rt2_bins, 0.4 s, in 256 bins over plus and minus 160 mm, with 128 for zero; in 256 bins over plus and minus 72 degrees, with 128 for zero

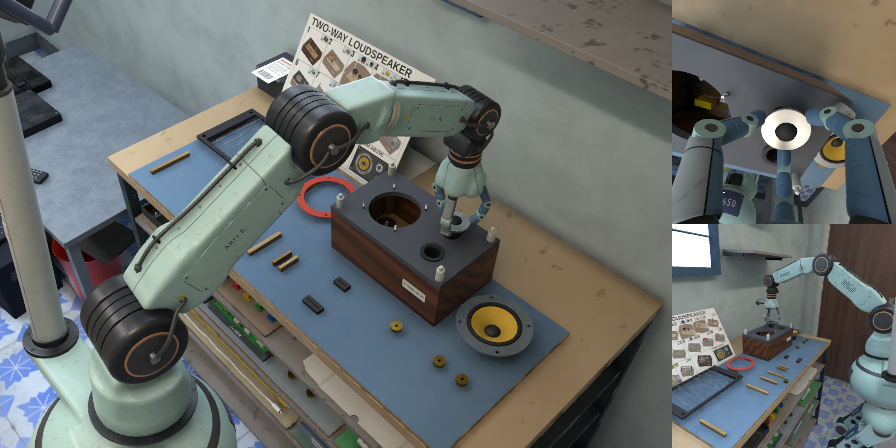R 617 -77 166, -1 0 -100, -18 -98 0, 51, tips 0 -31 146, 30 18 146, -30 17 146. Base. Camera -233 -644 1115, 49 52 -70, 73 -68 0

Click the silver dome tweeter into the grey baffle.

0 127 129 126 129 127 128 190 128 128 128 128 128 128 128 128 128 128 128 128
